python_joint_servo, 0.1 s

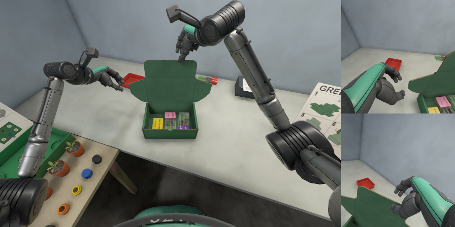R joints 50 21 -31 108 23 -83 47, 585 -64 334, 28 30 -91, 96 -5 28, 28, tips 15 25 124, 24 68 125, 6 68 125, -10 40 66, -22 39 60. L joints 30 24 -8 97 42 -72 33, 593 184 199, 9 -56 -82, -99 -15 0, 28, tips 15 -25 124, 23 -68 125, 6 -69 125, -10 -40 66, -22 -39 60. Torso joints 304. Base. Head -3 46. Camera 109 -4 575, 64 -4 -76, -5 -100 0
right.servo_j([0.881, 0.372, -0.544, 1.888, 0.408, -1.448, 0.822])
right.gripper.move(0.028)
right.move_thumb(0.015, 0.025, 0.124)
right.move_index(0.024, 0.068, 0.125)
right.move_middle(0.006, 0.068, 0.125)
right.move_ring(-0.010, 0.040, 0.066)
right.move_little(-0.022, 0.039, 0.060)
left.servo_j([0.522, 0.414, -0.137, 1.688, 0.730, -1.248, 0.578])
left.gripper.move(0.028)
left.move_thumb(0.015, -0.025, 0.124)
left.move_index(0.023, -0.068, 0.125)
left.move_middle(0.006, -0.069, 0.125)
left.move_ring(-0.010, -0.040, 0.066)
left.move_little(-0.022, -0.039, 0.060)
torso.move(0.304)
base.move(0.000, 0.000, 0.000)
head.move(-0.052, 0.804)

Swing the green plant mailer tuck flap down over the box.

right.servo_j([0.829, 0.384, -0.553, 1.900, 0.386, -1.406, 0.828])
right.gripper.move(0.029)
right.move_middle(0.006, 0.069, 0.125)
right.move_little(-0.021, 0.039, 0.060)
left.move_little(-0.021, -0.039, 0.060)
